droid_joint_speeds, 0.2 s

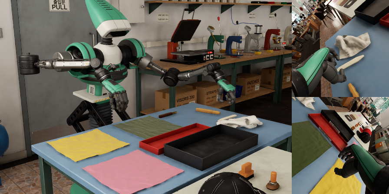R joints 55 94 -44 130 73 -58 35, 445 -304 148, 0 1 -100, 99 15 0, 39, tips 15 20 124, 21 74 126, 4 74 126, -12 75 122, -27 77 109. L joints 57 30 -22 71 38 -74 2, 678 293 78, 0 -1 -100, -99 13 0, 19, tips 17 -23 106, 17 -71 107, 7 -44 75, -10 -40 66, -21 -39 60. Torso joints 229. Base. Camera 1519 -1347 555, -64 73 -23, 76 65 -1

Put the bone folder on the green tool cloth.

[-0.04, 0.31, -0.09, -0.10, 0.31, 0.34, -0.39, 0.59, 0.000, 0.000, 0.000, 0.000, 0.000, 0.000, 0.000, 0.000, 0.000, 0.000, 0.000, 0.000, 0.000, 0.000, 0.000, 0.09, -0.16, -0.09, -0.39, -0.05, 0.26, -0.15, 0.79, 0.000, 0.000, 0.000, 0.000, 0.000, 0.000, 0.000, 0.000, 0.000, 0.000, 0.000, 0.000, 0.000, 0.000, 0.000, 0.000, 0.000, 0.000, 0.00]
